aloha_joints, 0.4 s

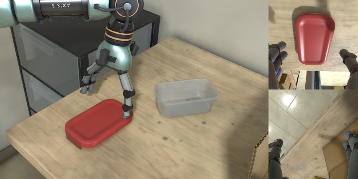R joints 105 -23 10 6 -114 -65, 622 17 151, 0 0 -100, 0 100 0, 126, tips 0 -75 146, 12 74 147, -12 74 147. L joints 0 108 87 -62 102 -47, 375 547 70, -17 -18 -97, 71 -70 0, 114, tips 0 66 146, 12 -65 147, -12 -65 147. Torso joints 452. Camera 382 -16 548, 8 78 -62, 100 -6 5
[0.006, 1.890, 1.514, -1.082, 1.773, -0.817, 0.91, 0.000, 0.066, 0.146, 0.012, -0.065, 0.147, -0.012, -0.065, 0.147, 1.832, -0.410, 0.180, 0.112, -1.988, -1.128, 1.00, 0.000, -0.075, 0.146, 0.012, 0.074, 0.147, -0.012, 0.074, 0.147, 0.452]

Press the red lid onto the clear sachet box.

[0.011, 1.759, 1.557, -1.211, 1.759, -0.785, 0.71, 0.000, 0.052, 0.146, 0.012, -0.054, 0.147, -0.012, -0.054, 0.147, 1.830, -0.409, 0.183, 0.111, -1.990, -1.128, 1.00, 0.000, -0.075, 0.146, 0.012, 0.074, 0.147, -0.012, 0.074, 0.147, 0.452]
